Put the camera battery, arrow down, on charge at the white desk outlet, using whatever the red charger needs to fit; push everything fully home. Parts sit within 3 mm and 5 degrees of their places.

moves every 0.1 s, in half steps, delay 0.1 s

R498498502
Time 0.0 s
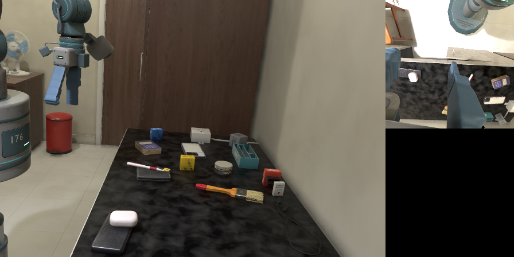C515 R416560499499600500519500598090e354432534

E506509
E521532
E542565
E563598
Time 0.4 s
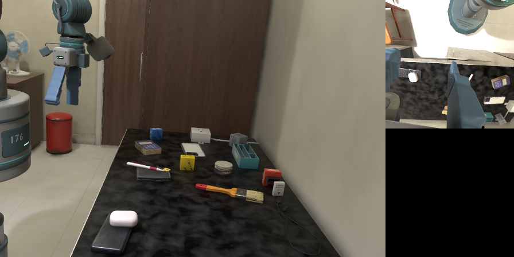C515 R416560499499600500519500598090e354432534

E580624
E589639
E590639
E581626
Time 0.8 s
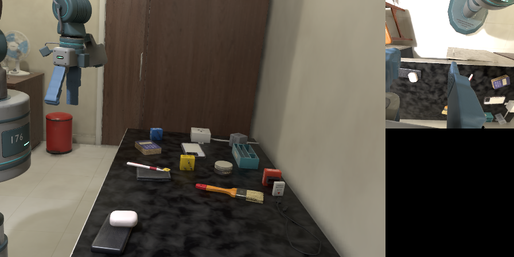C515 R416560499499600500519500598090e354432534

E564599
E541563
hold
hold
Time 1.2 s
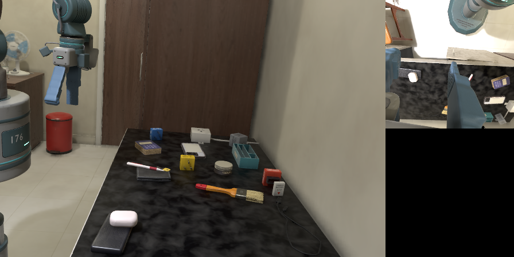C515 R416560499499600500519500598090e354432534

hold
hold
hold
hold
R502502508496492503484
